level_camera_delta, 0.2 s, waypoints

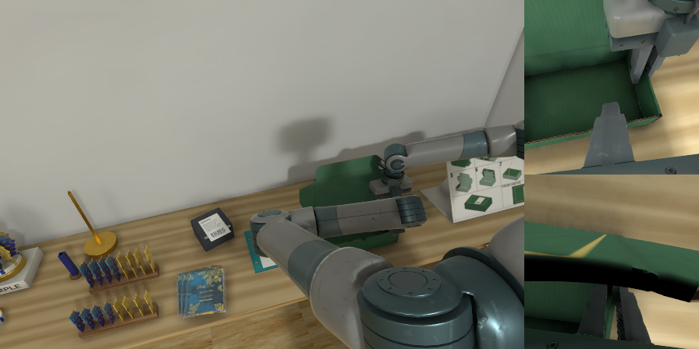R 372 823 785, 0 100 0, 98 0 21, 12. L 315 760 692, 0 81 59, 99 -10 13, 0. Base. Camera 1645, -5 60 80, 100 8 0

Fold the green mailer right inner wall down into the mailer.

R500501500500500500497 L560504523517503499501 B500500500
